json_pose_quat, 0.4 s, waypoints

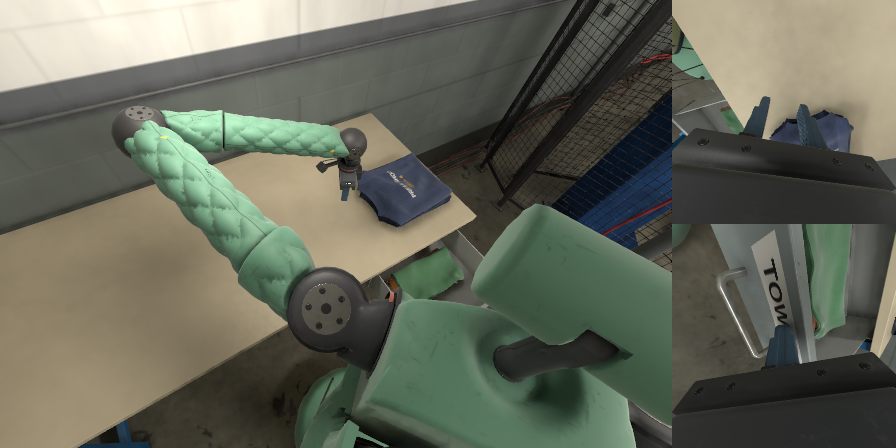R 461 -245 745, 39 54 -75, 44 60 66, 0. L 558 368 1041, 0 -1 -100, 91 41 0, 39. Base. Camera -104 207 1828, 55 14 -82, 37 -92 9
{"right": {"position": [0.461, -0.245, 0.745], "rotation": [0.109, 0.290, 0.889, 0.339], "gripper": 0.000}, "left": {"position": [0.558, 0.368, 1.041], "rotation": [0.003, 0.543, 0.840, -0.003], "gripper": 0.039}, "base": [0.000, 0.000, 0.000]}

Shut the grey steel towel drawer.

{"right": {"position": [0.496, -0.195, 0.744], "rotation": [0.116, 0.287, 0.879, 0.363]}, "left": {"rotation": [0.004, 0.543, 0.840, -0.002]}}
